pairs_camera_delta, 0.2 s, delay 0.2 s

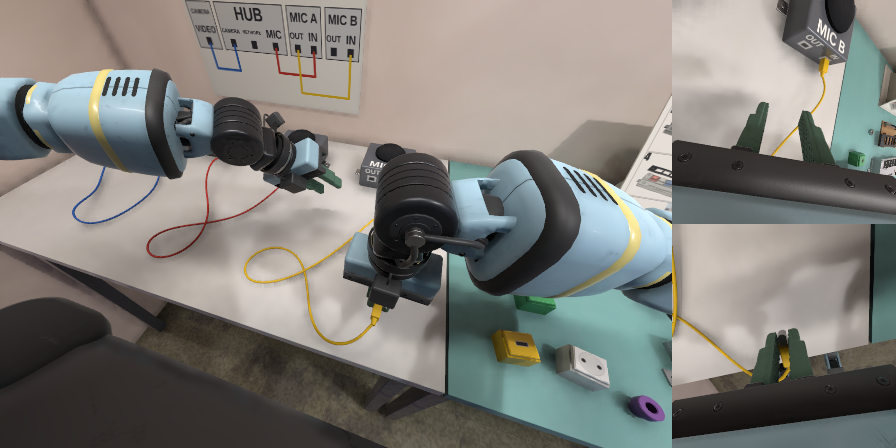R 68 119 383, -2 66 75, 94 26 -21, 12. L -18 -81 514, 59 24 77, 81 -16 -57, 36. Base. Camera 434, 0 -66 -75

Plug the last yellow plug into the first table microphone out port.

R: position x=-16 y=-54 z=+43 rotation rx=+4.3 ry=-10.7 rz=+6.6 grip=-12 | L: position x=-5 y=+6 z=-7 rotation rx=-1.3 ry=+3.0 rz=-2.8 | base forward=+0 left=+0 turn_left=+0.0
